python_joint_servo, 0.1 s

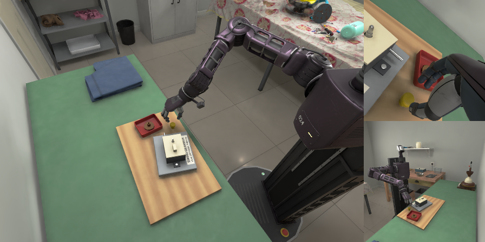R joints 104 49 -122 104 -124 46 -113, 558 -183 81, 2 0 -100, 99 12 2, 32, tips 12 17 104, 20 62 105, 5 62 105, -8 34 56, -18 32 50. Torso joints 646. Camera 588 368 738, -8 -63 -77, -100 9 3
arm.servo_j([1.815, 0.854, -2.125, 1.823, -2.163, 0.794, -1.965])
arm.gripper.move(0.032)
arm.move_thumb(0.012, 0.017, 0.104)
arm.move_index(0.020, 0.062, 0.105)
arm.move_middle(0.005, 0.062, 0.105)
arm.move_ring(-0.008, 0.034, 0.056)
arm.move_little(-0.018, 0.032, 0.050)
torso.move(0.646)

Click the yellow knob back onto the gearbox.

arm.servo_j([1.800, 0.853, -2.125, 1.818, -2.179, 0.787, -1.956])
arm.move_thumb(0.013, 0.017, 0.104)
arm.move_ring(-0.008, 0.033, 0.056)
arm.move_little(-0.017, 0.032, 0.049)
